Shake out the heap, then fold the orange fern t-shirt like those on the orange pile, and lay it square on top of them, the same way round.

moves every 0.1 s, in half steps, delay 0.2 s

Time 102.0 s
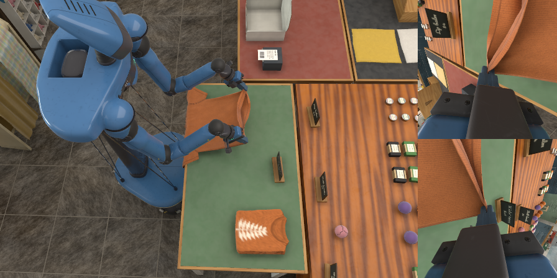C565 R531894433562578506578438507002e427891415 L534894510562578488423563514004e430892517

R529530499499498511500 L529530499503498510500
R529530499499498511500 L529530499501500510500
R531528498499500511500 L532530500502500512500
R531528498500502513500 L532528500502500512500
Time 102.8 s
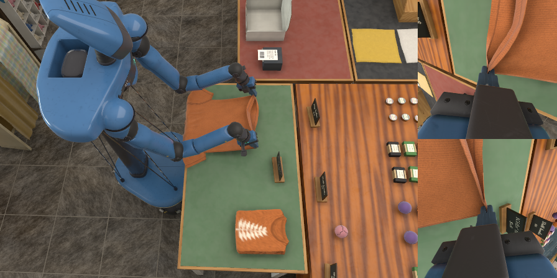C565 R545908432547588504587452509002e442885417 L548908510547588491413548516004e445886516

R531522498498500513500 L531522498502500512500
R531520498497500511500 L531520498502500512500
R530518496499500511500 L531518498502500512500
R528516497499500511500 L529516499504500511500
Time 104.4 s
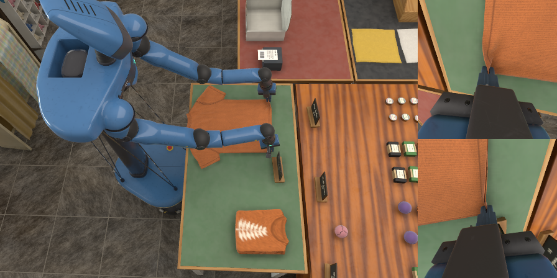C565 R564920432521598502597479510002e473857419 L568920509521598496404521518004e476861514

R501500497
R501500497 L500500500
hold
hold
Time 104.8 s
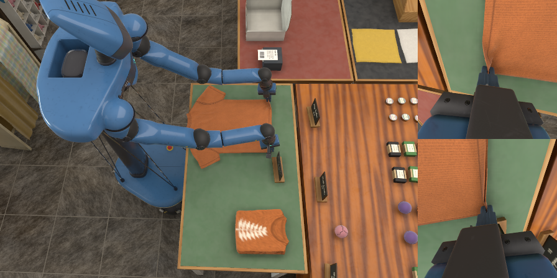C565 R565920431521598502597479510002e473857419 L568920509521598496404521518004e476861514

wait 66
R500500500500500500530 L500500500500500500529
hold
hold
hold
hold
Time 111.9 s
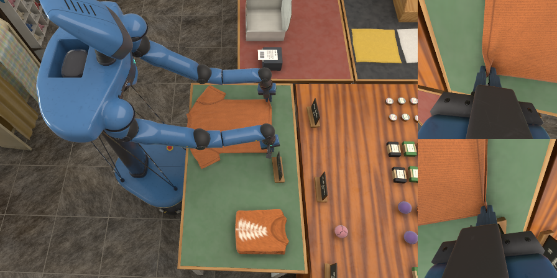C565 R565920431521598502597479510002e473857419 L568920509521598496404521518018e476861514

hold
hold
hold
R500496500 L500496500
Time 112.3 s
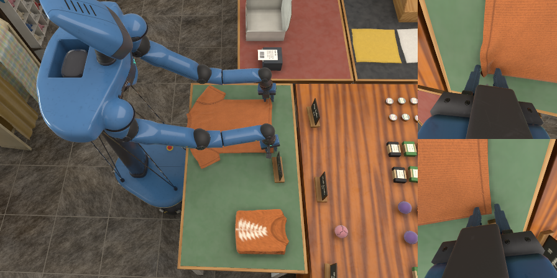C565 R565920431521598502597479510032e473857419 L568920509521598496404521518033e476861514

R497482499 L500482500
R497468499 L498466501
R496458499 L498456501
R494452500500500500505 L498452501500500500505
R492452501501502497500 L498450501499498498500
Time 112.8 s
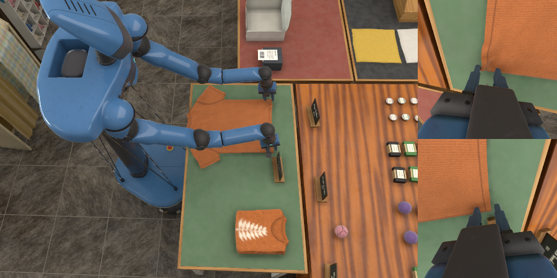C565 R565917431521598502597479510032e473858419 L568917509521598496404521518033e476861514

R492452501501504497506 L498452501499498496506
R487450498501506496500 L493452504498496494500
R479450494501510491511 L484450508499494492505
R472452490501510491500 L475450513499494492500
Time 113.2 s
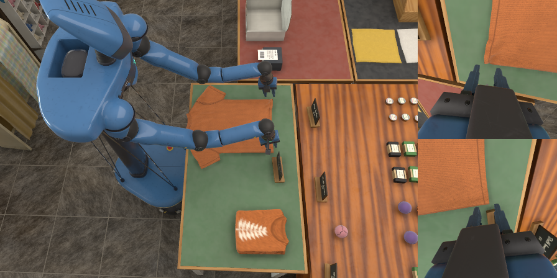C565 R563906431522597502597478508032e471860419 L568906509523597496404523517039e475861514

R464452487501510491504 L467452515499494492504
R459454484501510491500 L460454519499494492500
R456460481501510491504 L453458524499494492503
R451464478501510491500 L447464526499494492500
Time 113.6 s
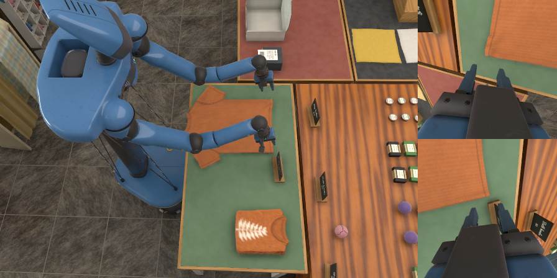C565 R557895429529596501596471501047e466867418 L563895512529596497405530512048e471867516

R448466477502510493503 L445468526498494492503
R448472477500508494500 L445472526498494492500
R451476478500508494500 L447478526500494494503
R454482481501508496500 L452484522501496496500
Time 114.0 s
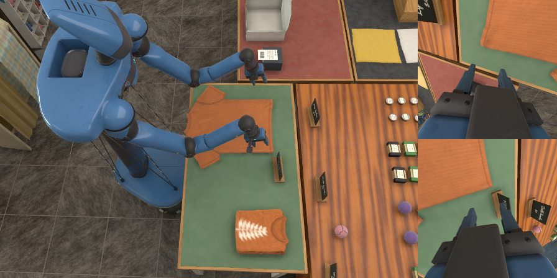C565 R546886425536593500593464493054e458874416 L551886517536593497407536507054e463874518

R461486485501506496500 L460488519499498496500
R480492490 L477492512499498498500
R494498496500500500505
hold
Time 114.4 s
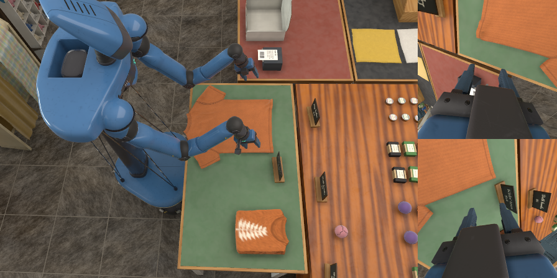C565 R536882420541591498591459488054e451879415 L541882522541591498409541504057e455880520

hold
L500500500
R498500501500500500497
hold
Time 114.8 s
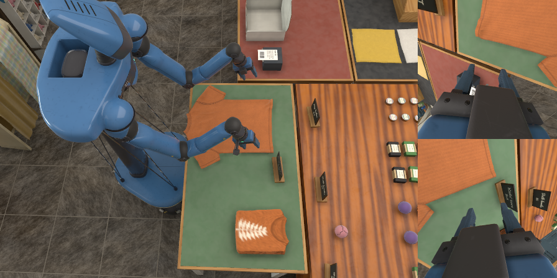C565 R536882420541591498591459488059e451880414 L540882523541591498409541504057e455880520

hold
R500498500500500500507
hold
B500499503
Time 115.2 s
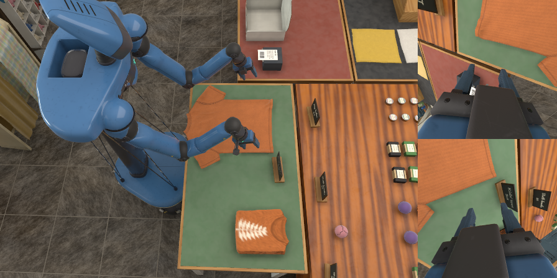C565 R535882420541591498591459488059e451880414 L540882523541591498409541504057e455880520

B500495511
B501490522
B502484533
B503479544
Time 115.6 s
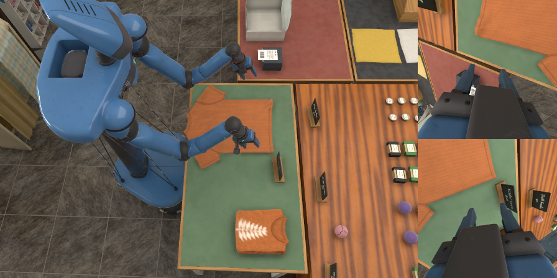C565 R536882422541591499591460489056e451880415 L539882524541591499409541502057e454880520

B504475553
B505472561
B505470568
B506468573
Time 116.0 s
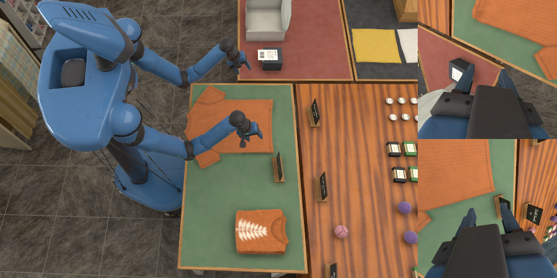C565 R541882433540591504591459501056e458880415 L531882535540591504409541490057e447880520

B506466575
B506465575
B506466575
B506468572
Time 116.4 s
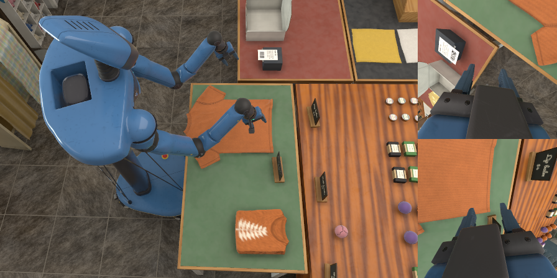C565 R547882455538591513589460521056e470880419 L514882552539591513414541470057e436880519

B505470567
B504473560
B503476553
B503481543
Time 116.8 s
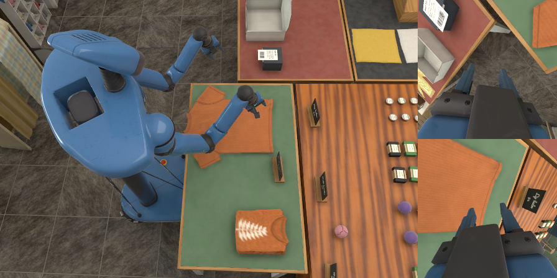C565 R547882477535591521582460540056e480880425 L494882564535591521422541452057e425880515

B502485533
B501490521
B500496510
hold
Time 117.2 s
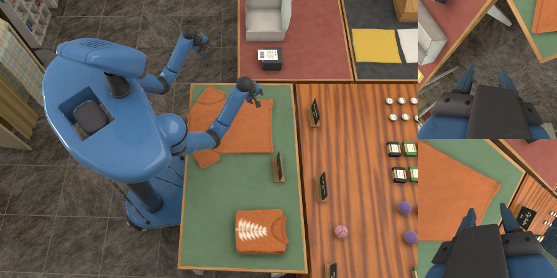C565 R545882490531591526576460551056e486880430 L480882570531591526429541442057e418880511

hold
hold
hold
hold
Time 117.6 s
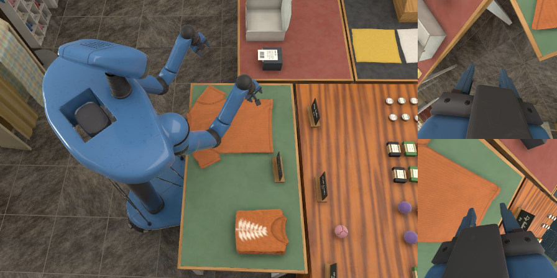C565 R544882492531591526575460553056e486880431 L478882571531591526431541441057e417880511

hold
hold
hold
hold
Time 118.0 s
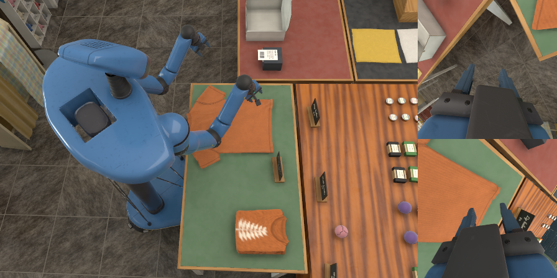C565 R545882492531591527575460553056e486880430 L478882570531591526430541441057e418880511

hold
R503502501501506502500 L501502496498498501500
R503504503503514501500 L503504491497496499500
R504506505503516503500 L503506489497494499500
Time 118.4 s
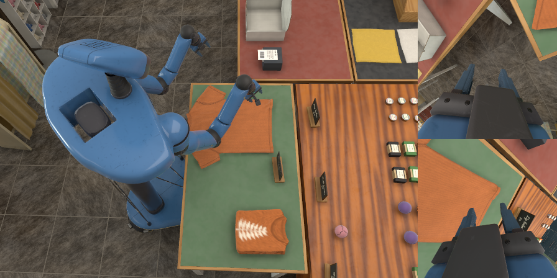C565 R544882492531591526575460553056e486880430 L478882570531591526431541441057e418880511

R503506503503518503500 L503506489497494499500
R506506504503520503500 L504508488496492499500
R506508504503522503500 L504508486496492499500
R506508504505522503500 L503508484496492499500
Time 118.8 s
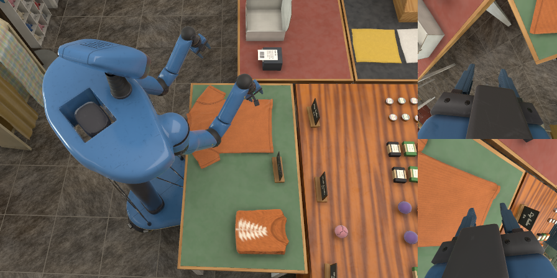C565 R545883493532591525581460542056e486879431 L478883568531592526433540437057e417881510

R504508507506524504503 L503508484496492499503
R506510506504526505500 L505510484496492499500
R506510506504526505500 L505510484496492499500
R506510506506526504500 L505510484495490497496
